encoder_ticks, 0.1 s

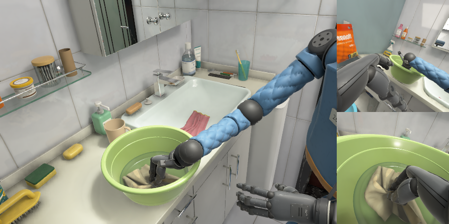R joints 52 5 -45 61 -8 -86 113, 681 -160 850, 38 13 -91, 34 -94 1, 0, tips 16 35 124, 24 50 125, 6 50 125, -15 72 120. L joints -6 21 -20 136 29 -41 53, 403 51 979, 21 -87 -45, -97 -12 -23, 96, tips 17 13 122, 29 -106 124, 6 -107 125, -18 -107 121. Torso joints 374. Camera 669 493 1533, -8 -85 -53, -99 15 -8
2642,2099,1533,2745,1957,1072,3337,0,16,35,124,24,50,125,6,50,125,-15,72,120,1985,2286,1824,3601,2373,1578,2649,96,17,13,122,29,-106,124,6,-107,125,-18,-107,121,374

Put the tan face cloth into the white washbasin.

2642,2120,1541,2814,1967,1038,3333,0,22,73,106,22,27,114,6,39,119,-15,69,120,1985,2286,1824,3602,2373,1577,2649,96,17,13,122,29,-106,124,6,-107,125,-18,-107,121,374
